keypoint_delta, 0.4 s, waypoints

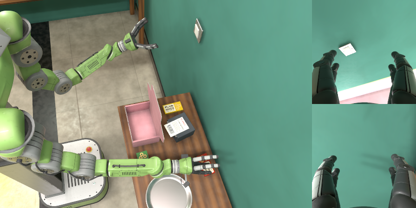R 306 1109 300, 100 -2 5, 2 100 4, 126, tips 18 -74 147, 18 74 147, -18 74 147, -18 -74 147. L 20 1005 973, 89 -39 23, -39 -37 84, 126, tips 18 74 147, 18 -74 146, -18 -74 147, -18 74 147. Base. Camera 2104, 4 88 48, 100 -5 0

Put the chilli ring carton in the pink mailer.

R505465540473542647513474454t500500500i500500500m500500500r500500500 L530497497521438370483556447i500500500m500500499 B500500500
